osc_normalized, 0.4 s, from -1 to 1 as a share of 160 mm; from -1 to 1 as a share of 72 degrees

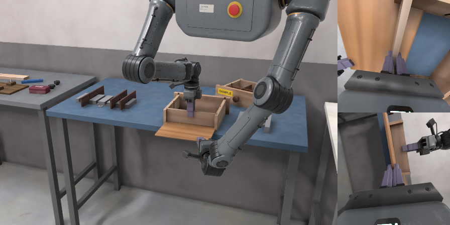R 55 120 10, 76 65 1, -1 0 100, 5. L 184 238 65, 0 0 -100, 97 25 0, 11. Base. Camera -1108 -471 654, 78 50 -37, 54 -84 -1

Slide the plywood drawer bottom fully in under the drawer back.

[0.363, 0.090, -0.001, 0.000, 0.000, 0.000, 1.00, 0.000, 0.000, 0.000, 0.000, 0.000, 0.000, 0.99, 0.000, 0.000, 0.000]
